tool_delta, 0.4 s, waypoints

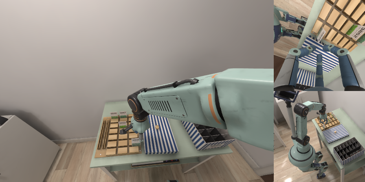R 17 489 235, 1 100 0, -7 0 100, 23, tips 0 -20 147, 17 10 147, -17 10 146. Base. Camera 622, 0 64 77, 100 0 0

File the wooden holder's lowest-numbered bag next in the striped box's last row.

R527499553500501500500t500500500i500500500m500500500 B500500500
